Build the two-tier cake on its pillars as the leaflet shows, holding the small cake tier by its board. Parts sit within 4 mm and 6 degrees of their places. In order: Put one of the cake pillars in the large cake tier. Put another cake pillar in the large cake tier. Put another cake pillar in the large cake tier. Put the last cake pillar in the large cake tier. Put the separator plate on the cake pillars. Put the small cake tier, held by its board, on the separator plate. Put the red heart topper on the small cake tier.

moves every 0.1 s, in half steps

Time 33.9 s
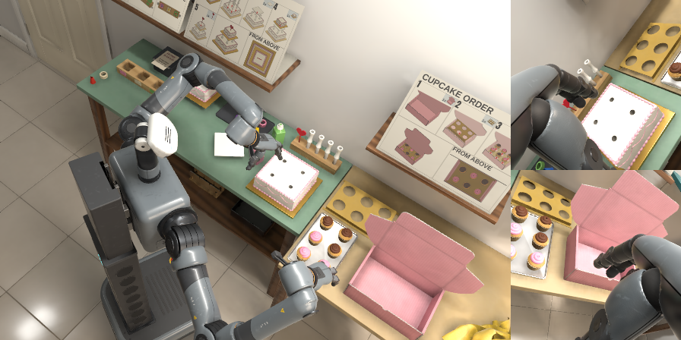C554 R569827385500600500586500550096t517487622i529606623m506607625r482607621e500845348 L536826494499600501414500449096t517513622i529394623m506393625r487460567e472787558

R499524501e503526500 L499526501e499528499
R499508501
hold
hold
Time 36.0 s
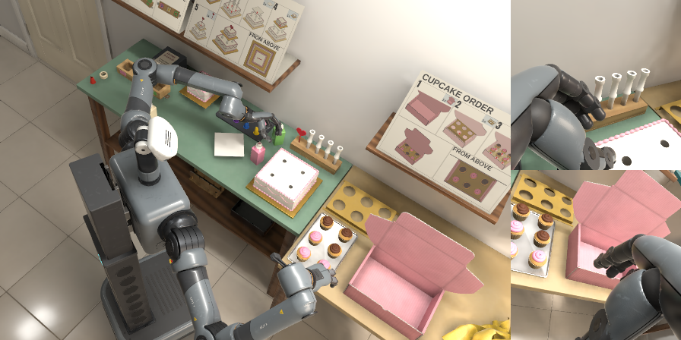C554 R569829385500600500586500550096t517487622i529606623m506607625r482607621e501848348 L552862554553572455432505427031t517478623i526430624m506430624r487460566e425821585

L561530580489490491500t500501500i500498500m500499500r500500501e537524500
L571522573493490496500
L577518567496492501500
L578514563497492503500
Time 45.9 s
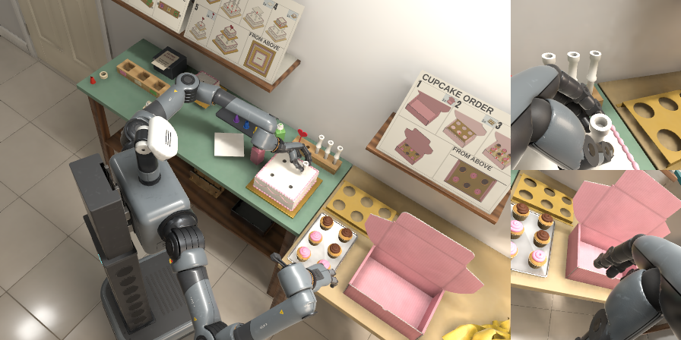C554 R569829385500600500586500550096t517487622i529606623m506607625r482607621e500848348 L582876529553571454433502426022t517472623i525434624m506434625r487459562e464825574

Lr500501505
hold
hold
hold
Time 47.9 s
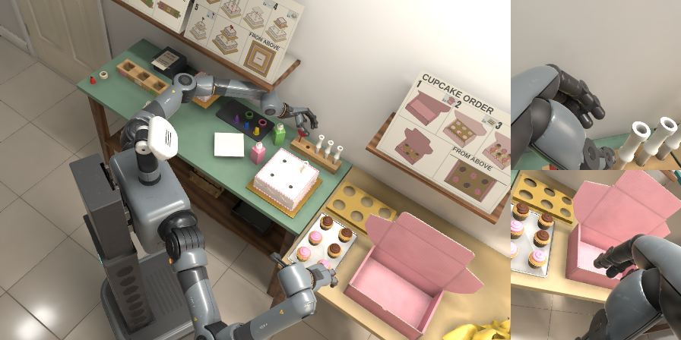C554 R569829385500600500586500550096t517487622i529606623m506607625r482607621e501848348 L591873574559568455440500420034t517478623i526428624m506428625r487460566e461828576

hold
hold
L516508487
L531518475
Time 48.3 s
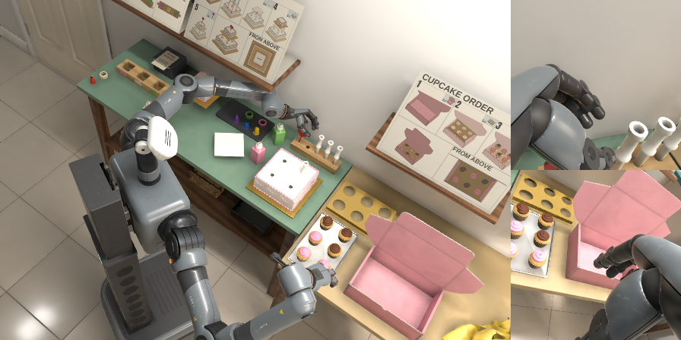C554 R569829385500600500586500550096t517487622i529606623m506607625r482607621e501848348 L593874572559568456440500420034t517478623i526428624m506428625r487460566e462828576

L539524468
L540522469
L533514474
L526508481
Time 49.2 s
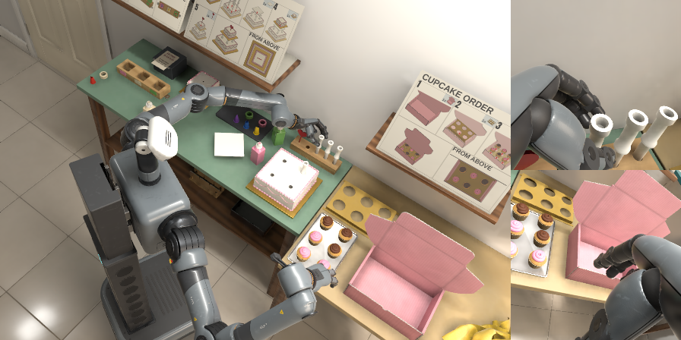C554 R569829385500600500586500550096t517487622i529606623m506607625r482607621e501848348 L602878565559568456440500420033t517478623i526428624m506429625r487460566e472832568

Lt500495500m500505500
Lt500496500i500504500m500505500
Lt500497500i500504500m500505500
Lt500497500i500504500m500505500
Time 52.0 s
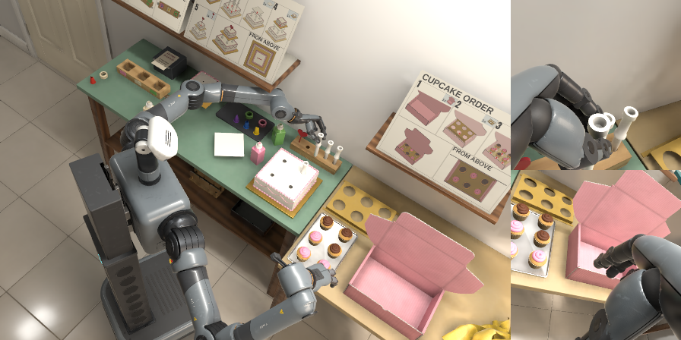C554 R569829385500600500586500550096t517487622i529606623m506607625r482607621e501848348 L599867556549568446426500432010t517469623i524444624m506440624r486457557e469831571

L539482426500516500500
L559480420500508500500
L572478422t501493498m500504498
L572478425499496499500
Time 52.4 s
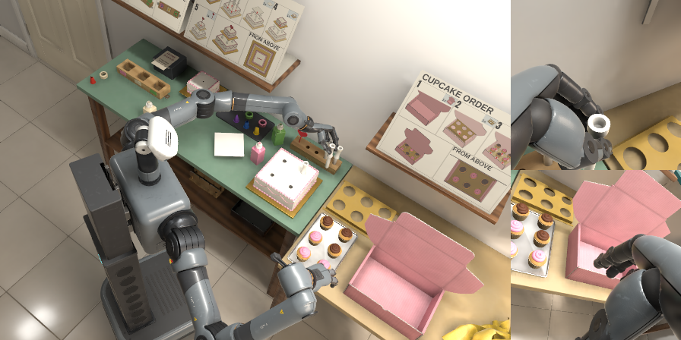C554 R569829385500600500586500550096t517487622i529606623m506607625r482607621e501848348 L611863539545568442421500439010t517469624i524444624m506440625r486457557e481831559

L555476424499492499500t500492498i500503499
L531474425500490500500t500491498i500504499m500505498
L488472433501490499500
L447476443501490499500t501492498i500503499
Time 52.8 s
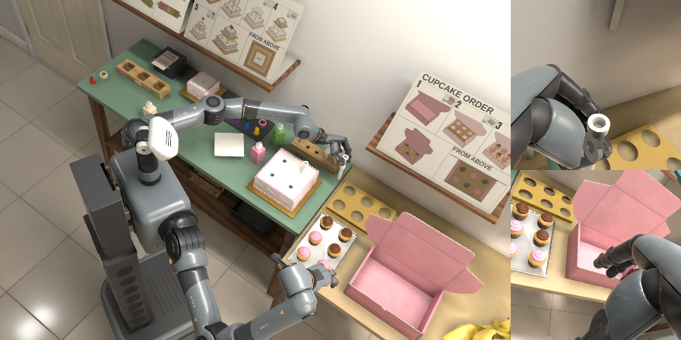C554 R569830385499600500586500550096t517487622i529606623m506607625r482607621e500848348 L617857523548568444425500434010t517468624i524444624m506440624r486457557e488824550

L416482462500492500500t501491498i500504499
L399486473500494503500
L393490482500494503500t501491497
L391492483501494501500i500504498e437446544
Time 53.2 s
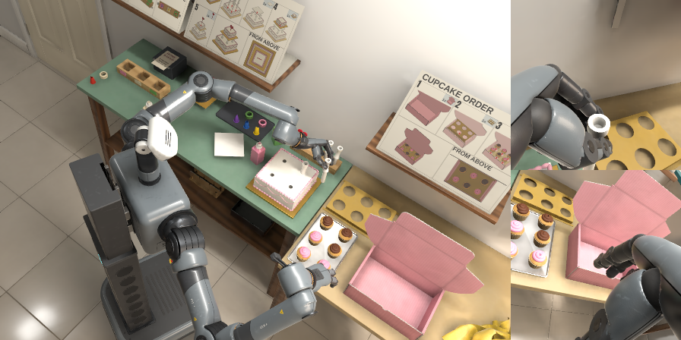C554 R569829385499600500586500550096t517487622i529606623m506607625r482607621e501848348 L597854517552567448429500430010t517468624i524444625m506440624r486457557e476808563

L391492483501496501500e436456540
L394492486500496503500e439466535
L407494488500496503500
L425498489501496501500
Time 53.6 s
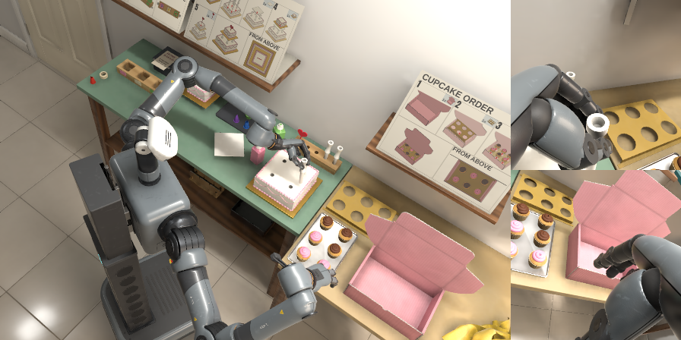C554 R569829385499600500586500550096t517487622i529606623m506607625r482607621e501848348 L575853513554567450432500427009t517468623i524444624m506440624r486457557e463800570

L455512494
L480522497499500501500
L494516500t500493498i500503499
L499504501t500494499i500502500m500504499
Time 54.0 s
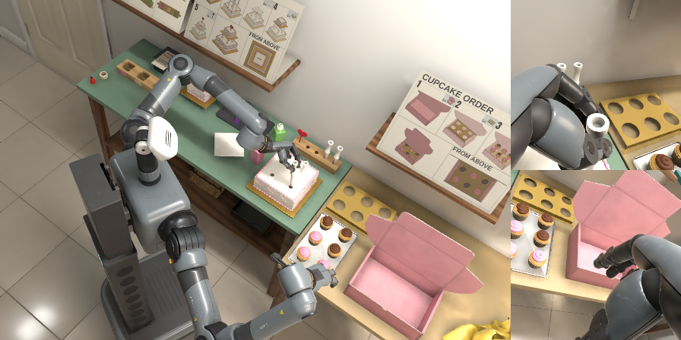C554 R569829385500600500586500550096t517487622i529606623m506607625r482607621e501848348 L569856512555567450433500426010t517468623i524444624m506440624r486457557e460801572

hold
Lm500504498
L500500500
hold
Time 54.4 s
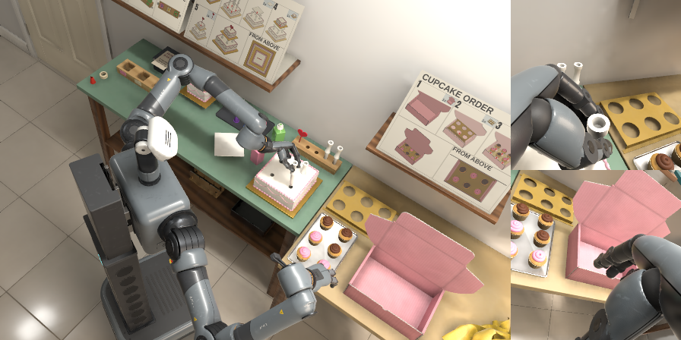C554 R569829385500600500586500550096t517487622i529606623m506607625r482607621e501848348 L568856512554567450433500426010t517469624i524444625m506440624r486457557e460801572

L503504497506500503500
L506510492511500509500
L504516490511500509500
L503522494
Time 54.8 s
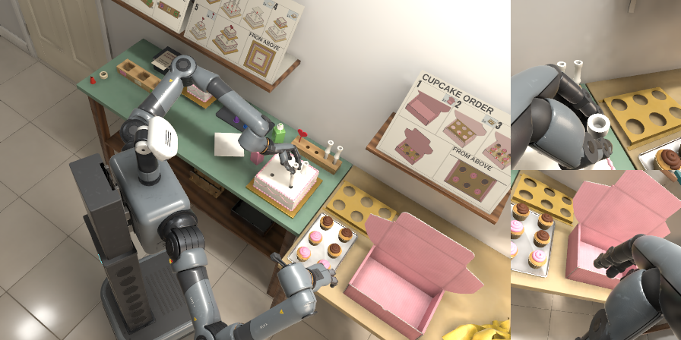C554 R569829385500600500586500550096t517487622i529606623m506607625r482607621e501848348 L569858511551573454433501426010t517469624i524444625m506440624r486457557e463800570

L501528499
L500538500
L500550500
L500558500
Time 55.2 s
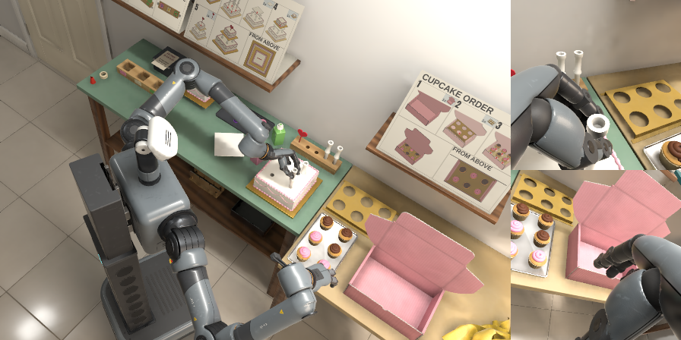C554 R569829385500600500586500550096t517487622i529606623m506607625r482607621e501848348 L569866511551573455432501426010t517469624i524444625m506440624r486457557e466804570

L500556500e514522497
L500544500
L499528501t500497499i500501499m500502499
Lt501500500i500500501m500501500
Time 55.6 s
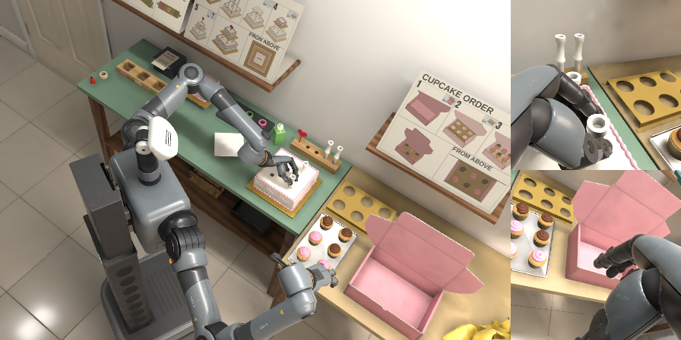C554 R569829385500600500586500550096t517487622i529606623m506607625r482607621e501848348 L569876511551573455432502426010t517469624i524444624m506440624r486457557e468809570

L499502499t500501500i500499500m500499500
Lt500502500i500498500m500498500
Lt500502500m500498500
Lt500503500i500497500m500497500
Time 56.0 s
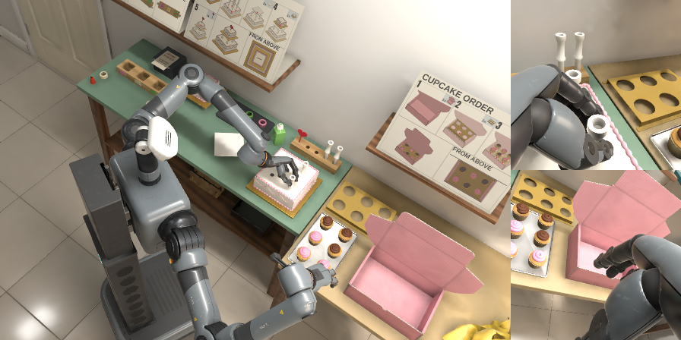C554 R569829385500600500586500550096t517487622i529606623m506607625r482607621e501848348 L569876511551573455433502426015t517471624i525442625m506438625r486457557e468809569

Lt500503500i501492500m500496500r500501504
Lt500501500r500501505
Lr500501505
Lr500501505
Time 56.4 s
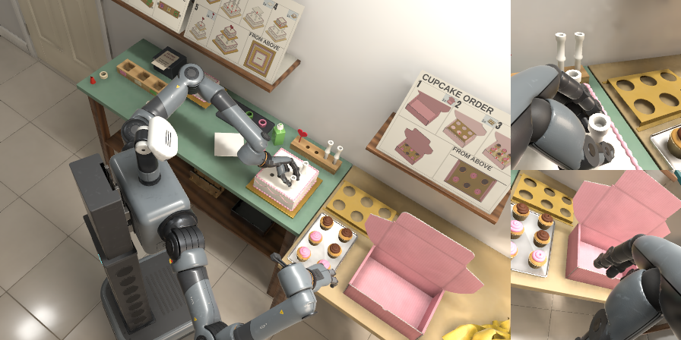C554 R569829385500600500586500550096t517487622i529606623m506607625r482607621e501848348 L569876511551573455433501426022t517473624i525434625m506434625r487458561e468809569

Lr500501504
Lr500501504
hold
hold
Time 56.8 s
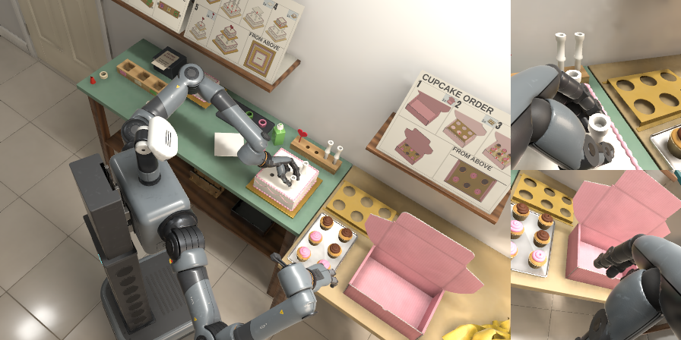C554 R569829385500600500586500550096t517487622i529606623m506607625r482607621e501848348 L569876511551573455433502426023t517473624i525434625m506434625r487460567e468809569

L486490514t500505500i501495500m500495500
L474478528501500501500
L474470534503498509500m500496500
L484468532501496516500m500498500
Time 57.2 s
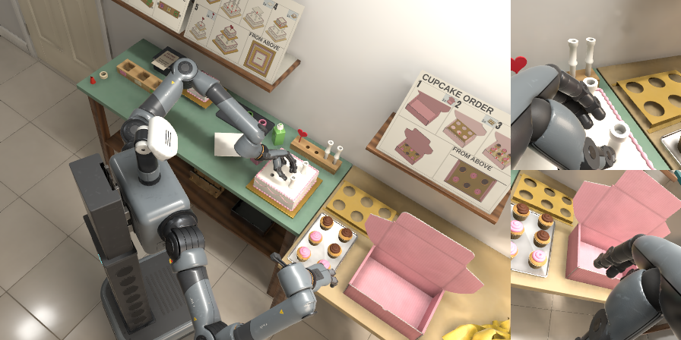C554 R569829385500600500586500550096t517487622i529606623m506607625r482607621e501848348 L565872517549576456434500425032t517478624i526429625m506429625r487460567e463805572

L498470535498496518500i500499500
L512476541496498516500
L530490554491500506500
L546502573487500496500
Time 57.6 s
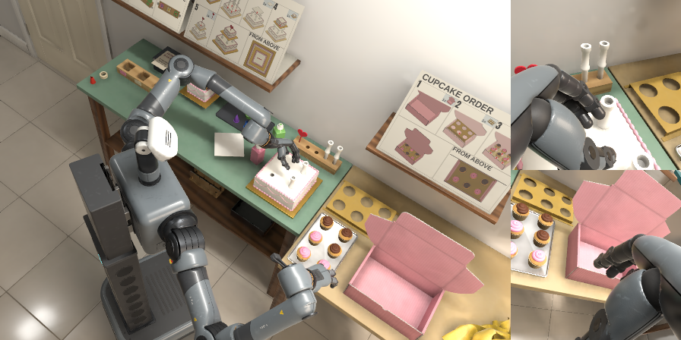C554 R569830385500600500586500550096t517487622i529606623m506607625r482607621e501848348 L569868527543577453435491425033t517478624i526428625m506428625r487460567e459802573

L554512581485502487500
L560516581485502481500e501538510
L560518579488500481500
L560518576490500484500
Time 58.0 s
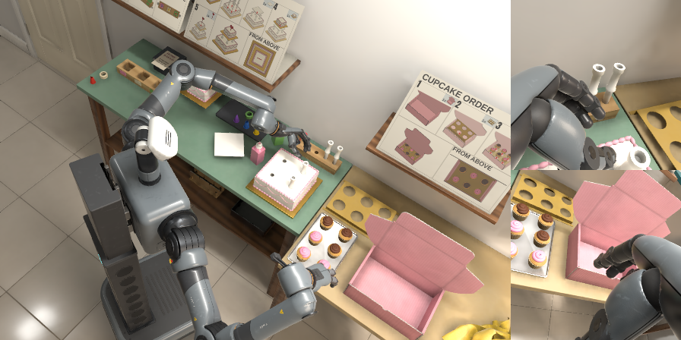C554 R569829385500600500586500550096t517487622i529606623m506607625r482607621e501848348 L582871544551566445433491426033t517478624i526428625m506428625r487460567e460811575

L561516577496496487500
L560512579502492490500
L558508574507490496500
L553504566510488499500
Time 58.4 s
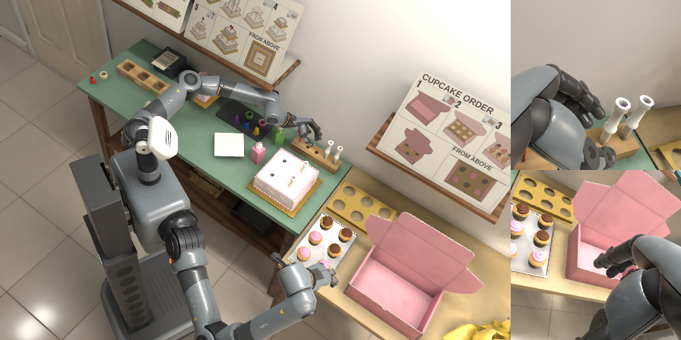C554 R569829385500600500586500550096t517487622i529606623m506607625r482607621e501848348 L595873561557565450437496423033t517478624i526428625m506428625r487460567e465821574

L542502549511490500500
L528502531508492500500
L514502517
L506500506503498500500
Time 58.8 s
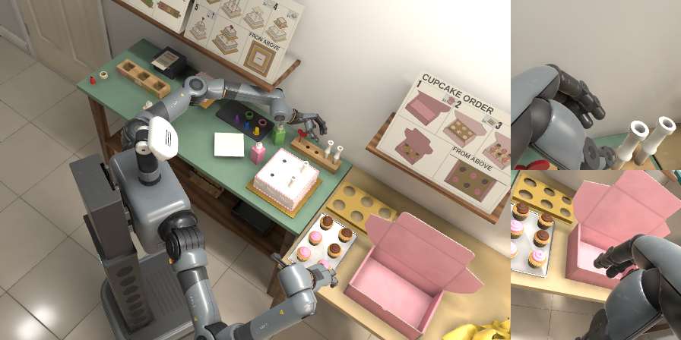C554 R569829385500600500586500550096t517487622i529606623m506607625r482607621e501848348 L600873567559568455440499420033t517478624i526428625m506428625r487460567e471824570

L500500500
hold
L501502499
L514510489
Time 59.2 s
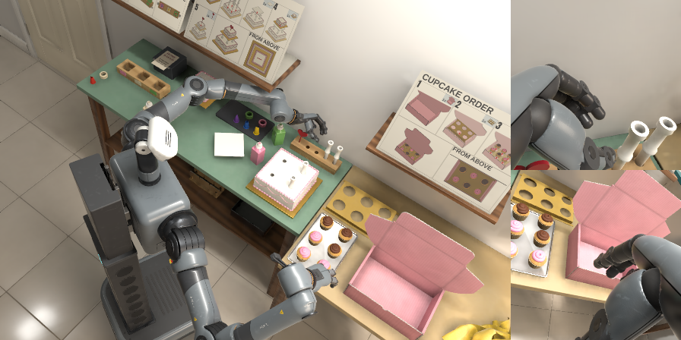C554 R569829385500600500586500550096t517487622i529606623m506607625r482607621e501848348 L601874567559568456440500420033t517478624i526428625m506428625r487460567e471824570

L529518478
L536520471
L536518471
L531514475
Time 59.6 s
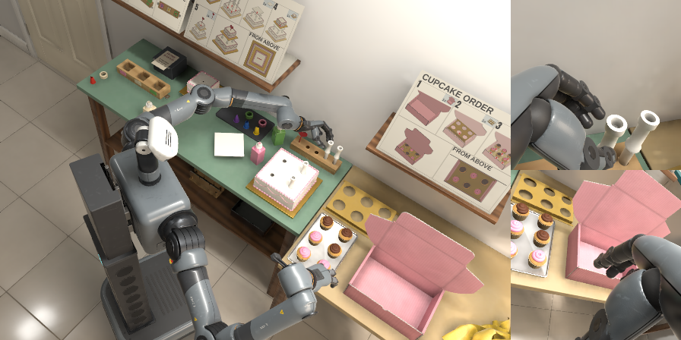C554 R569830385500600500586500550096t517487622i529606623m506607625r482607621e501848348 L608878561559568456440500420033t517478624i526428625m506428625r487460567e478828563

L526510481
L516504490
hold
hold
Lt500497500i500503500m500503500
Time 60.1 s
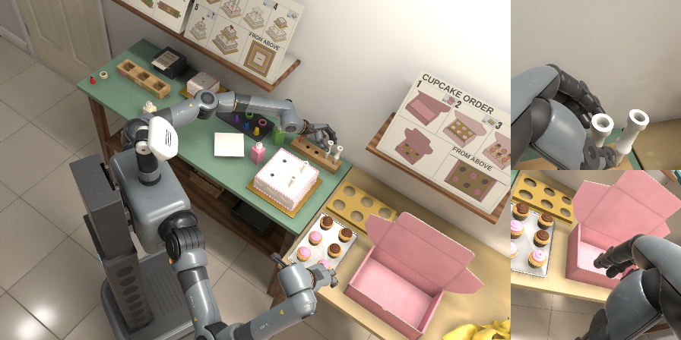C554 R569829385500600500586500550096t517487622i529606623m506607625r482607621e501848348 L611878559559568456440500420033t517478624i526428625m506428625r487460567e481830559

Lt500495500i499506500m500505500
Lt500495500m500505500
Lt500495500i499506500m500505500
Lt500496500i499506500m500505500
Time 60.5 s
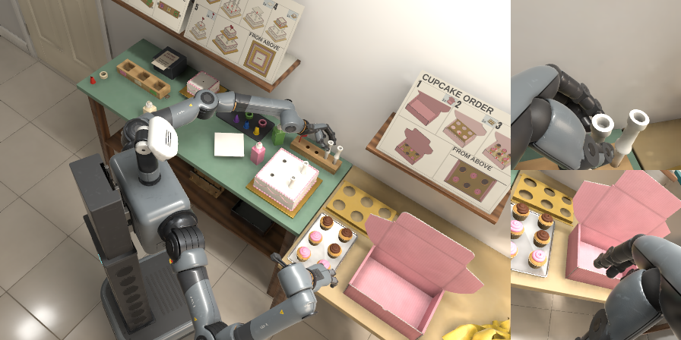C554 R569829385500600500586500550096t517487622i529606623m506607625r482607621e501848348 L611878559559568456440500420022t517472624i525435625m506434625r487460567e481830559

Lt499496500i499506500m500505500
Lt499496500i499506500m500505500
Lt500495500i499506500m500505500
Lt500500499m500501500
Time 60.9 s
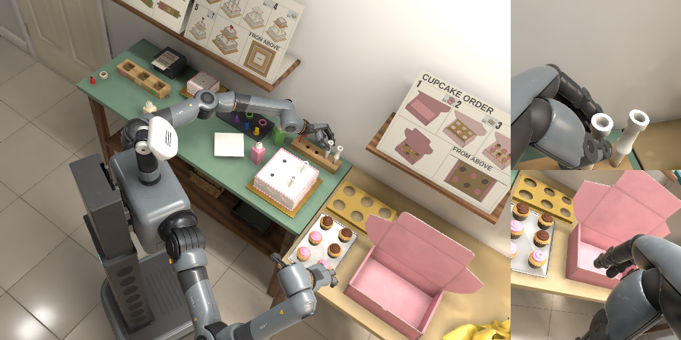C554 R569829385500600500586500550096t517487622i529606623m506607625r482607621e501848348 L611878559559568456440500420013t517469624i525441625m506439625r487460567e481830559

Lt501495499i500503499m500502499
Lt501490497i500503498m500503498r500500497
Lt501487497i500504498m500504498
Lr500500497
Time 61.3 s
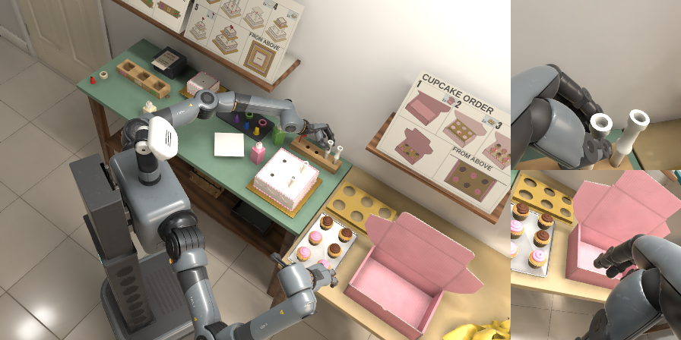C554 R569829385500600500586500550096t517487622i529606623m506607625r482607621e501848348 L611878559559568456440500420011t517469624i524442625m506440625r487459565e481830559

Li500506498m500505498r500500497
Lr500500497
Lr500500497
hold
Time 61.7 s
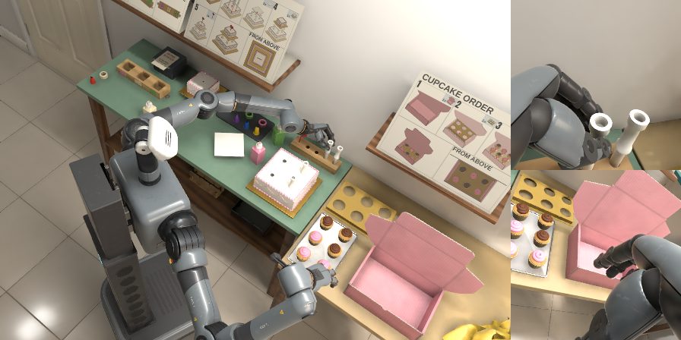C554 R569829385500600500586500550096t517487622i529606623m506607625r482607621e501848348 L611878559559568456440500420010t517468624i524442625m506440625r487459560e481830559

Lr500499497
hold
hold
L499498499r500499498
hold
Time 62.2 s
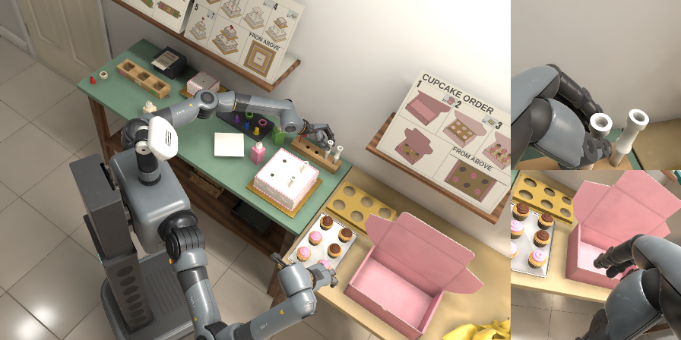C554 R569829385500600500586500550096t517487622i529606623m506607625r482607621e501848348 L611878559559568456440500420010t517468624i524442625m506440625r487458557e481830559

hold
hold
L501478501
L500456500
L499448493500502500500
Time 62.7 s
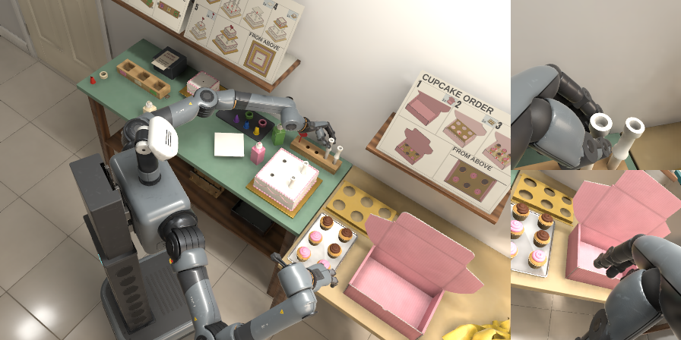C554 R569829385500600500586500550096t517487622i529606623m506607625r482607621e501848348 L611874559559568456440500420010t516468624i524442625m506440624r486458556e481827560

L499458479500504500500
L499472456500508500500
L499486431500512500500
L500492411500514500500
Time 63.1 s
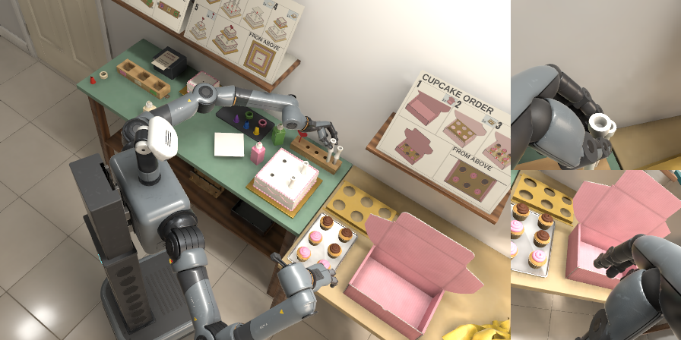C554 R569829385500600500586500550096t517487622i529606623m506607625r482607621e501848348 L611867550556568453436500423010t516468624i524442625m506440625r486458556e481823560

L500490400500516500500
L493484398500518500500
L484474406500516500500
L468456433500512500500e489450506
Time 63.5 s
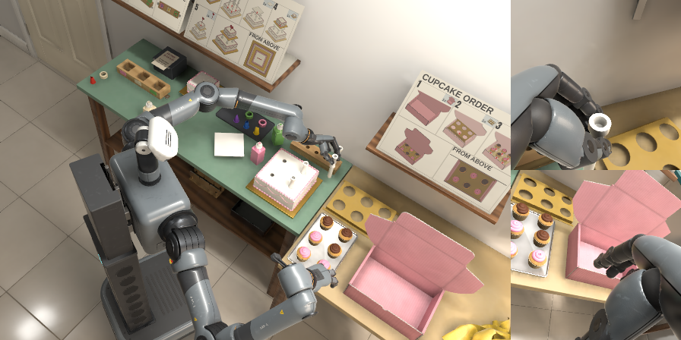C554 R569830385499600500586500550096t517487622i529606623m506607625r482607621e501848348 L609864528550568447427500432010t516468624i524442625m506440625r486458556e483818558

L454436461
L442424495
L436420520499498501500
L436422537499496501500
